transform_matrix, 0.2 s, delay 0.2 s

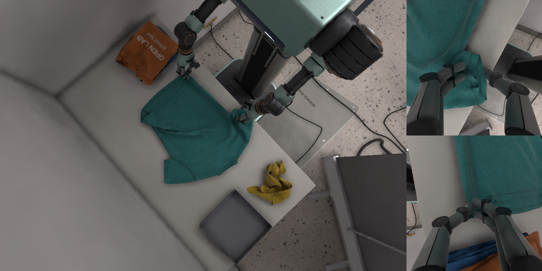R 271 -177 42, 29 27 -92, 95 1 31, 0, tips 0 -8 146, 12 3 148, -12 3 146. L 200 120 23, 28 -30 -91, -90 -40 -14, 33, tips 0 26 145, 12 -25 147, -12 -24 147. Base. Camera 496 179 1322, -7 -7 -99, -74 67 0
right matrix: -0.089 0.952 0.293 0.271 0.962 0.005 0.274 -0.177 0.259 0.306 -0.916 0.042; gripper: 0.000; thumb: 0.000 -0.008 0.146; index: 0.012 0.003 0.148; middle: -0.012 0.003 0.146
left matrix: 0.324 -0.903 0.281 0.200 -0.862 -0.405 -0.304 0.120 0.389 -0.144 -0.910 0.023; gripper: 0.033; thumb: 0.000 0.026 0.145; index: 0.012 -0.025 0.147; middle: -0.012 -0.024 0.147
base: 0.000 0.000 0.000

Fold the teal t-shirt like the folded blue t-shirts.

right matrix: -0.089 0.952 0.293 0.270 0.962 0.005 0.274 -0.177 0.259 0.306 -0.916 0.042; gripper: 0.001; thumb: 0.000 0.007 0.139; index: 0.012 -0.010 0.141; middle: -0.012 -0.005 0.142
left matrix: 0.325 -0.903 0.282 0.200 -0.862 -0.405 -0.304 0.120 0.388 -0.145 -0.910 0.019; gripper: 0.035; thumb: 0.000 0.027 0.146; index: 0.012 -0.025 0.146; middle: -0.012 -0.025 0.146
